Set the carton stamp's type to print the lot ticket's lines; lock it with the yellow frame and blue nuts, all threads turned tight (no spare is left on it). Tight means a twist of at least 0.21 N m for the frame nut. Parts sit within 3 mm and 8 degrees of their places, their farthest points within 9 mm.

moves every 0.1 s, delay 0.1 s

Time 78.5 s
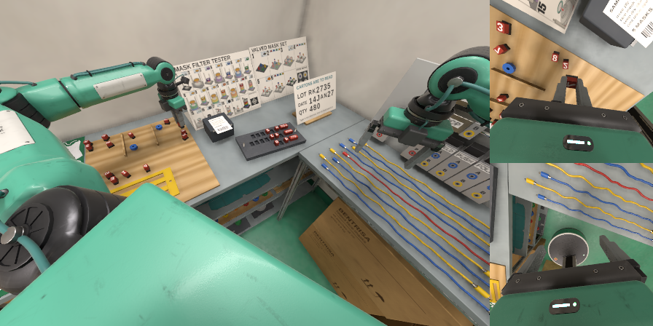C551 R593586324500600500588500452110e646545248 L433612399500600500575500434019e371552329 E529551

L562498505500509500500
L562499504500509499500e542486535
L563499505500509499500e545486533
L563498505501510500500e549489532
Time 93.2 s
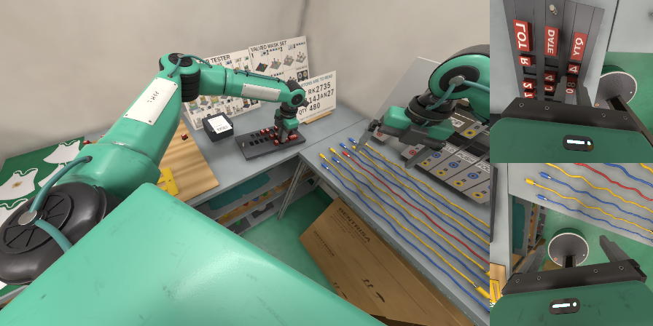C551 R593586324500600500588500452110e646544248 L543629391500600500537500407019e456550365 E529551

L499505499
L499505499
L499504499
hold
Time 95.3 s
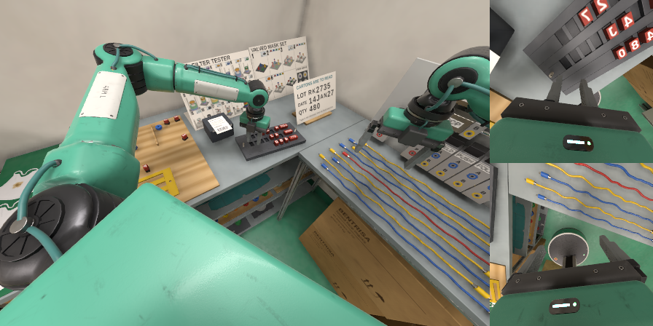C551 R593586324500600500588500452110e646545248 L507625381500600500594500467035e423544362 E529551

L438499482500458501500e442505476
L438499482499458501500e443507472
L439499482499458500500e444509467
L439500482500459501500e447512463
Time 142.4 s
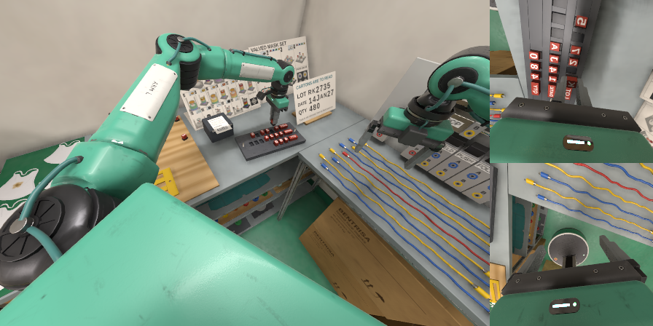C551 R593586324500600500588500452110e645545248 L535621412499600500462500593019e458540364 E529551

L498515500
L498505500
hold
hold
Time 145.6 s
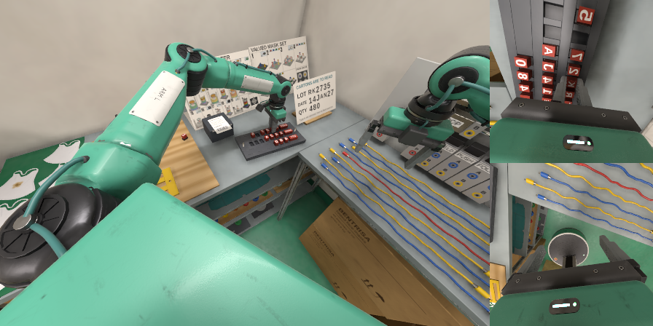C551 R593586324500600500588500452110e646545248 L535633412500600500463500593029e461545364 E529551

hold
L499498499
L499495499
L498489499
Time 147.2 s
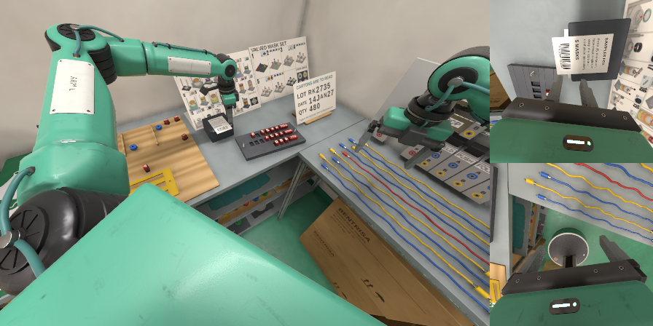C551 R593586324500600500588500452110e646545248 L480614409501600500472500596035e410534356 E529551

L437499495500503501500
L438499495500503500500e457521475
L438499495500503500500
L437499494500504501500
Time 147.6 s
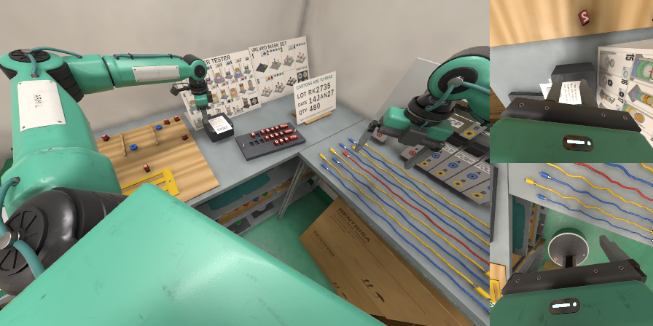C551 R593586324500600500588500452110e646545248 L453614407501600500477500597035e388542345 E529551

L438498495500503501500
L439498495500503500500
L438498495500503500500
L438499495500503500500
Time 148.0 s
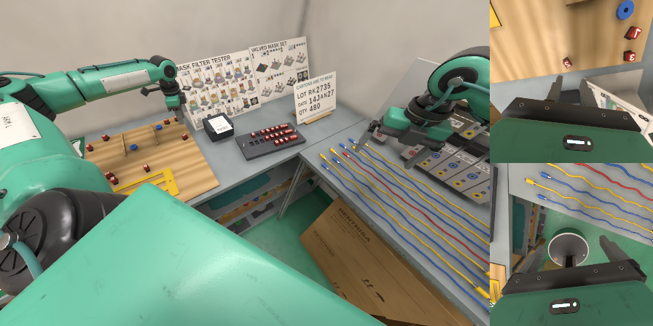C551 R593586324500600500588500452110e646545248 L426614405501600500482500598035e373550331 E529551

L439499495500503501500
L438499495500504501500
L438498495500504501500
L438499495500503500500
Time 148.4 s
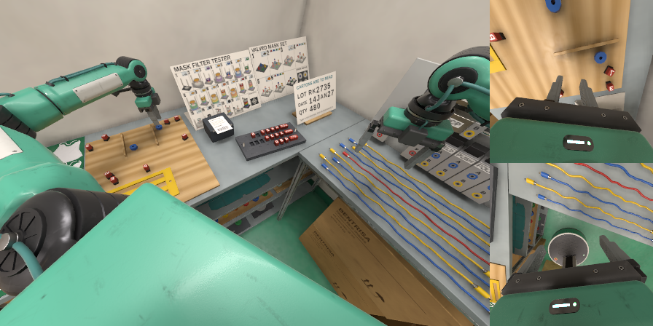C551 R593586324500600500588500452110e646545248 L399614404500600500487500599035e363557319 E529551

L438499495500503500500e492511483
L438498495500503501500e494512486
L439498496500503501500
L439499496500503500500
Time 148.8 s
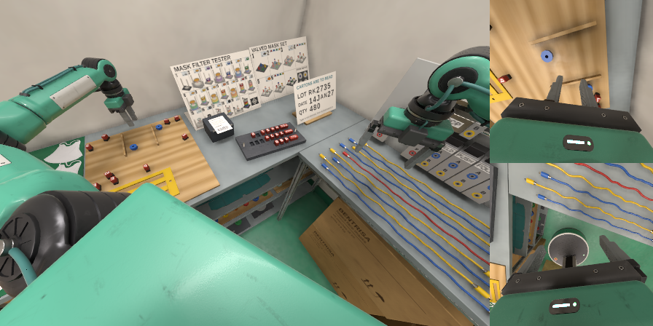C551 R593586324500600500588500452110e647545248 L372614402501600500491500600035e359563310 E529551

L438499495501503501500
L438501495501503501500
L441509495500503501500
L448519497500503501500
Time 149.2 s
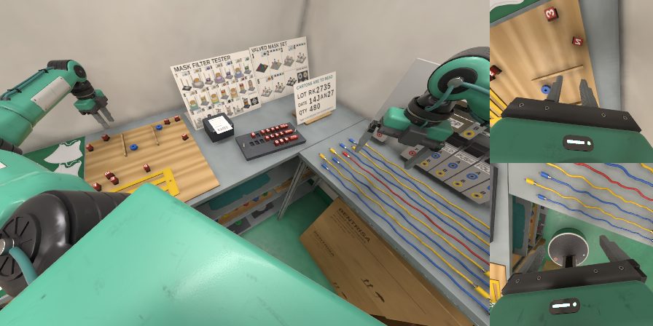C551 R594586324500600500588500452110e647545248 L346615401501600500496500600035e358564308 E529551

L463528498
L478530498501501501500
L490523499
L497513499
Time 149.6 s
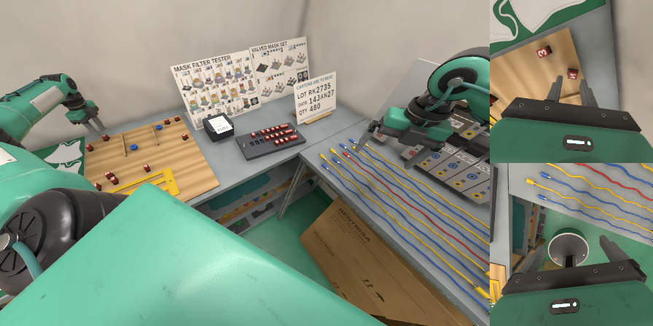C551 R594586324500600500588500452110e647545248 L332627400500600500499500600035e359562311 E529551

L501504499
L501500498
hold
hold
hold
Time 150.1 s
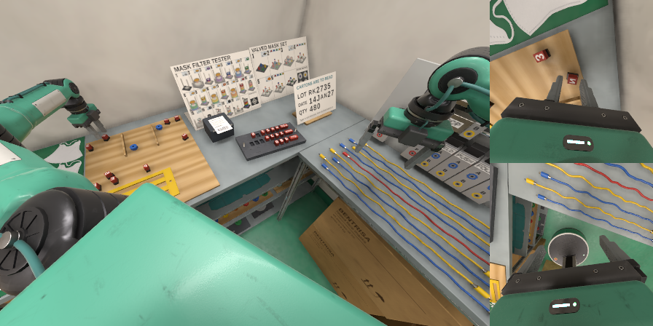C551 R594586324500600500588500452110e647545248 L331630400500600500499500600035e360561311 E529551

hold
L502498499
L503498499
hold
L501498498
hold
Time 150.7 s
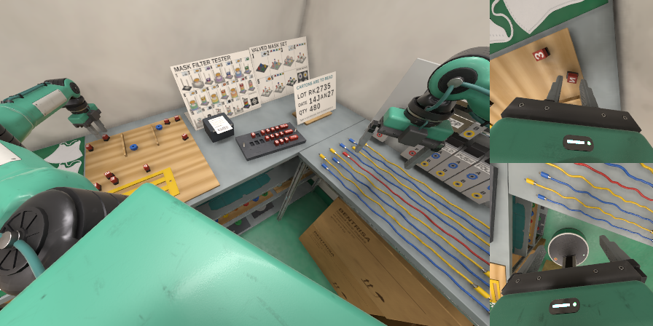C551 R594586324500600500588500452110e647545248 L332630400500600500499500600035e360561311 E529551

hold
L500501499
L500504500500499500500
L501506500
L501506500
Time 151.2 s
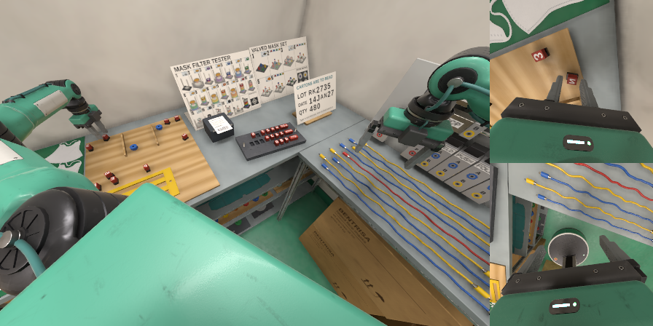C551 R594586324500600500588500452110e647545248 L332631400500600500498500600035e360561312 E529551

L500505498
L500503498
L500501498
L501500499
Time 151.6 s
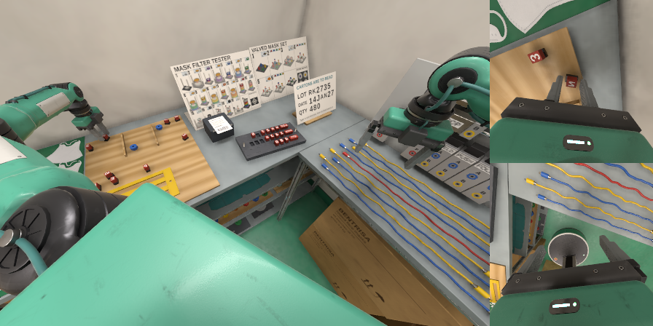C551 R594586324500600500588500452110e647545248 L332634400500600500498500600035e360561313 E529551

hold
hold
L500498498500499500465
hold
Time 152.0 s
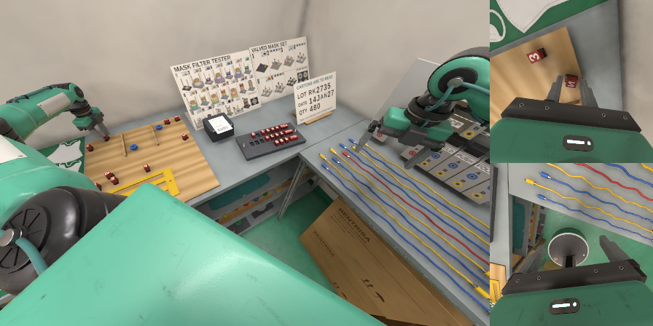C551 R594586324500600500588500452110e647545248 L332634400500600500498500600035e361561313 E529551

L500498498500500500500
hold
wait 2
L501495498
L501490498
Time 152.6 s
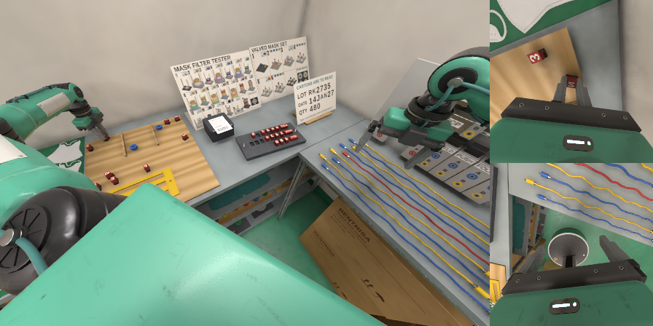C551 R594586324500600500588500452110e647545248 L331634400500600500497500600019e361560313 E529551

L502478498
L505467499500502500500
L516459499500507500500
L529458498500512500500
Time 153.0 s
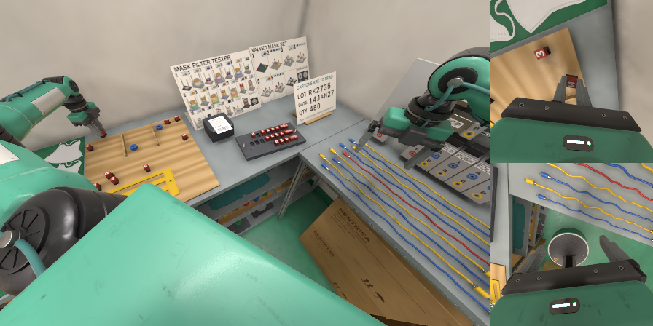C551 R594586324500600500588500452110e647545248 L332626400500600500498500600019e360561311 E529551

L543465497500518500500
L555475497500523500500
L562487497500525499500
L564495497499526499500e501502500
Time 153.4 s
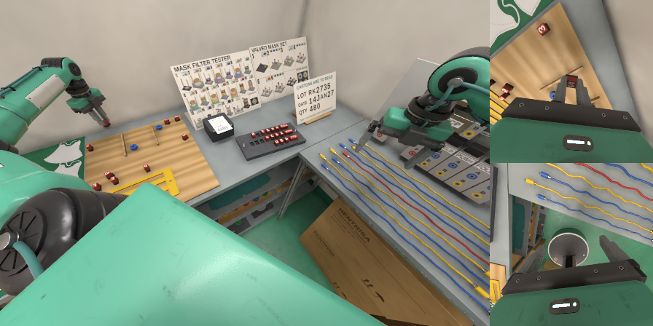C551 R594586324500600500588500452110e647545248 L352611400499600501527500596019e357563306 E529551

L564499496499527499500
L564499496500527499500
L564500496500527499500
L565500497500527499500
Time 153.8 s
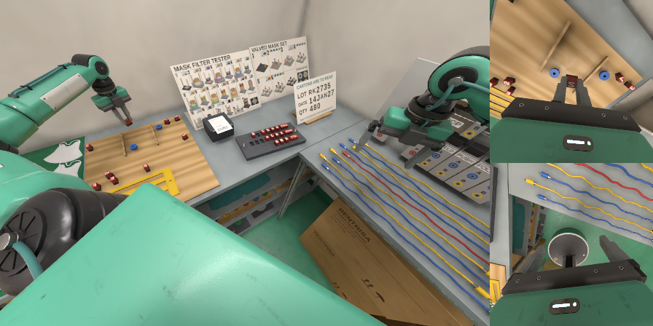C551 R593586324500600500588500452110e647545248 L379610399499600501562500578019e358562308 E529551

L565500497499527499500
L565499497499527499500
L564499497500526499500
L563499496500526499500
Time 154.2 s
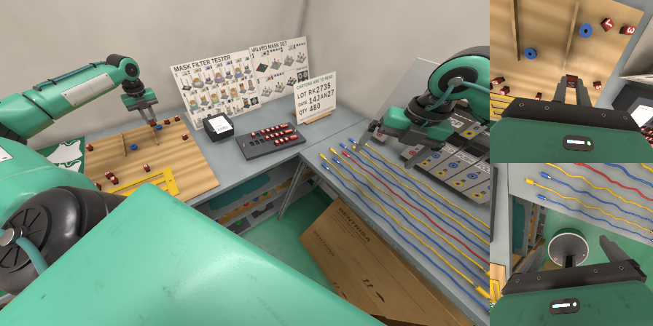C551 R593586324500600500588500452110e646545248 L403610398500600500585501552019e361558315 E529551

L563499496500527499500
Re499500501 L563499496500527499500e523484532
L563499497500526500500
L563497497500526500500
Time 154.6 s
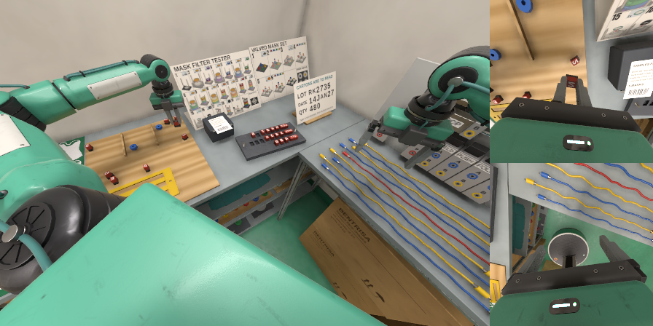C551 R593586324500600500588500452110e646545248 L430611397500600500599500515019e369553326 E529551

L563499497500526499500
L563499497500526499500e537486534
L562499496500526499500e542485534
L563498497500527499500e544486532
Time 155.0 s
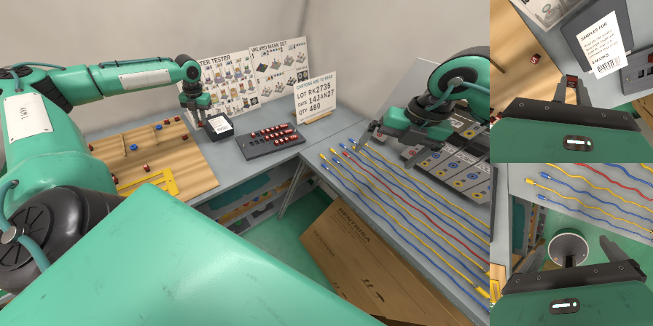C551 R593586324500600500588500452110e646545248 L457611396500600500597500476019e382547341 E529551

L563498497500527499500e546490530
L563498497501526499500e549492528
L562499496501526500500e553492526
L562498497501526500500
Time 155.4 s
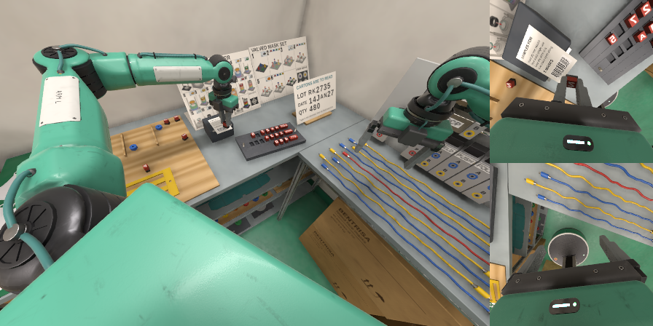C551 R593586324500600500588500452110e646545248 L484611395500600500580500440019e401542353 E529551

L562500497500526499500
L559504497500525499500
L550514497500521499500e548506513
L538525497500516500500e539510509
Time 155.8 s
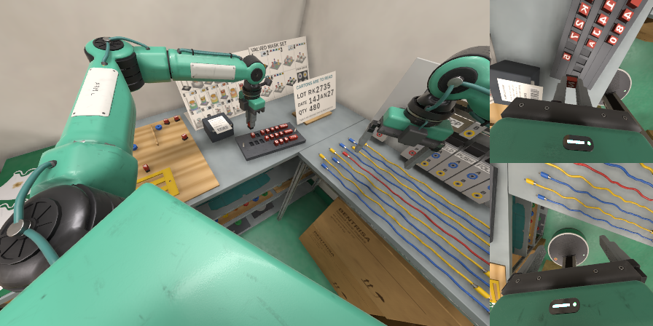C551 R593586324500600500588500452110e646545248 L510611394500600500552500414019e424541362 E529551

L522532498501509500500e526515506
L509534499501504499500e515516504
L501525499e506512502
L499514499e503508501
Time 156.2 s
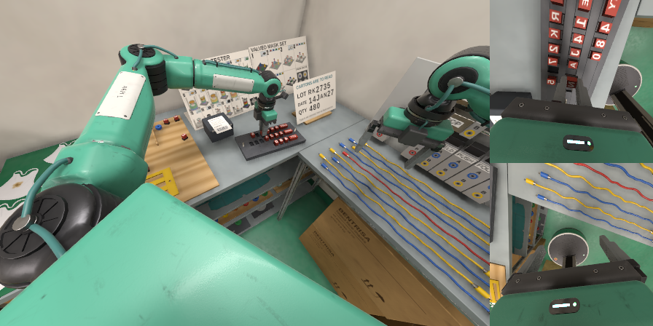C551 R593586324500600500588500452110e646545248 L521624394500600500537500407019e435546365 E529551

Le503506501
hold
L499499499
hold
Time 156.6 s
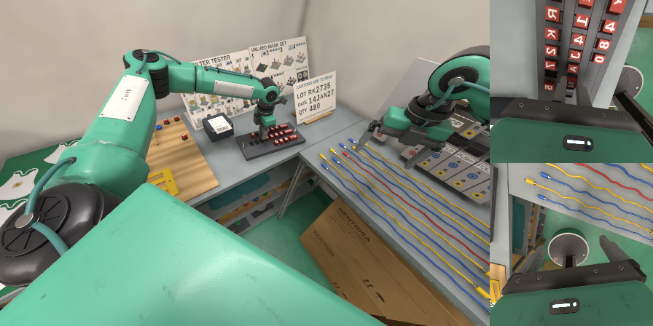C551 R593586324500600500588500452110e646545248 L521628394500600500537500407019e436548365 E529551

hold
L500499499
hold
L499500499
hold
L499499499
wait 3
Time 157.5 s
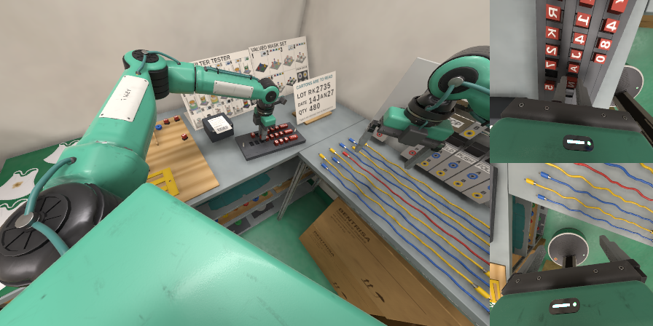C551 R593586324500600500588500452110e646545248 L521628394501600500537500407019e435548365 E529551

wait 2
L500500499
L500502499
L499503499
L499503499
L499503499
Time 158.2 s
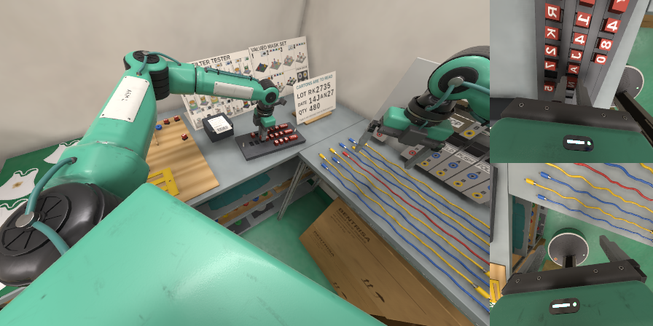C551 R593586324500600500588500452110e646545248 L521629394501600500537500407019e435549365 E529551

L500504499
L500504499
L500504499
L499503499
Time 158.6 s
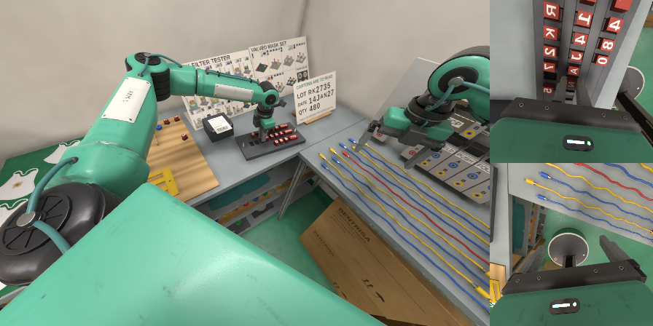C551 R593586324500600500588500452110e646545248 L521631394501600500537500407019e436550365 E529551

L499503499
L499502499
L500501499
hold
hold
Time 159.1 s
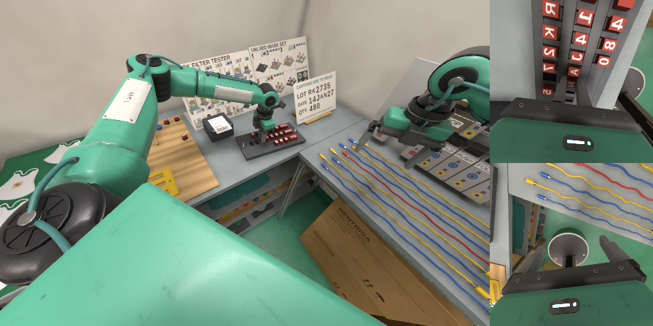C551 R593586324500600500588500452110e646545248 L521633394500600500537500407019e436551365 E529551

L500500499500500500513
hold
hold
hold
L499497498
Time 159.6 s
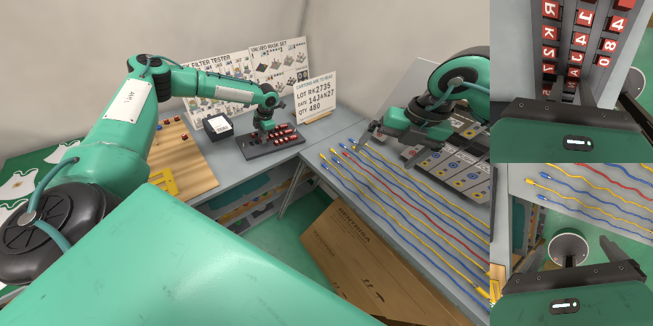C551 R593586324500600500588500452110e646545248 L521633394500600500537500407032e436551365 E529551

L499493498
L498484499
L494472499e494486498
L483464498500500500503
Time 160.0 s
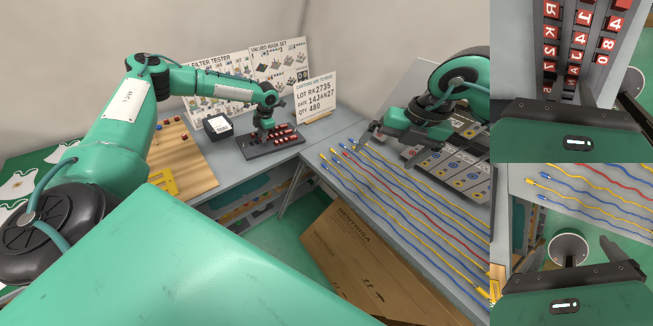C551 R593586324500600500588500452110e646545248 L521630394500600500537500407032e435550365 E529551

L469461497500499500500
L454469496
L443481496500499500500e450495485
L438491496499498501500e449499482
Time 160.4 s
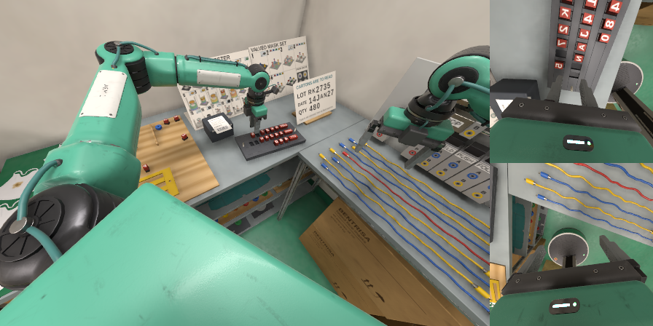C551 R593586324500600500588500452110e646545248 L508616393501600501538500408035e421543362 E529551

L437496496e450502479
L438499496500499500500
L438500495500499500500
L437499495500498500500
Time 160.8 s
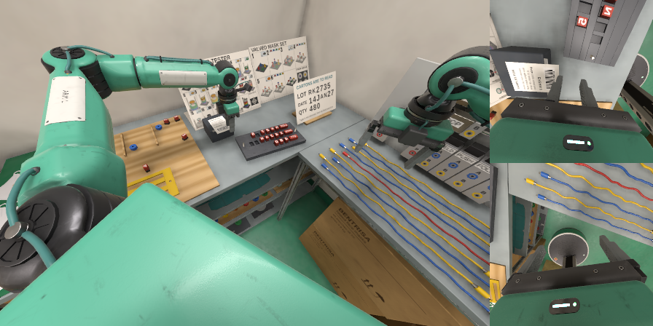C551 R593586324500600500588500452110e646545248 L482614392501600500540500408035e398544352 E529551

L438498495
L438499495500498501500
L438499495
L438499495500499501500
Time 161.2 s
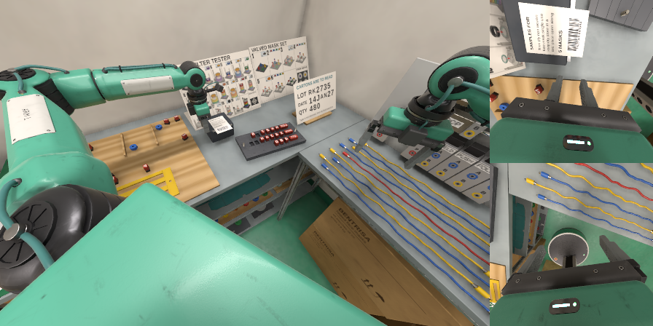C551 R593586324500600500588500452110e646545248 L455614390501600500542500409035e378550337 E529551

L438498495500499500500
L438498496500498500500
L438499495500498501500
L439499495
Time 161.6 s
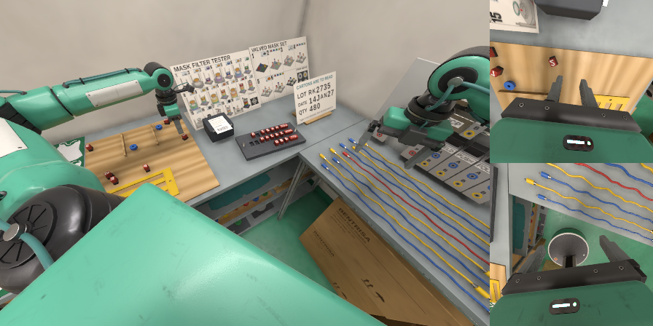C551 R593586324500600500588500452110e646545248 L428614389501600500544500410035e364556320 E529551

L438499495500498501500e485515468
L438498496e487515471
L438499496500499500500e490515474
L438499495500499501500
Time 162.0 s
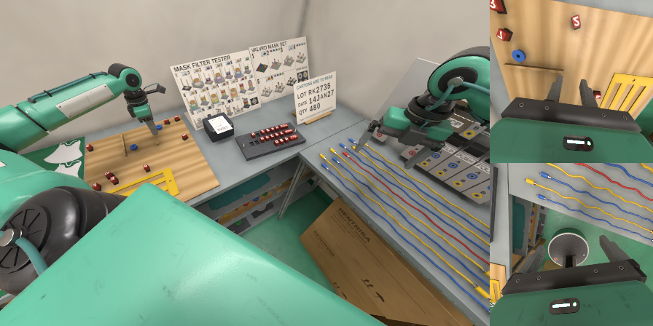C551 R593586324500600500588500452110e646545248 L398613388500600500546500411035e356564302 E529551

L438498495500498500500
L438498495500498501500
L438499496e497507488
L438499496501499501500
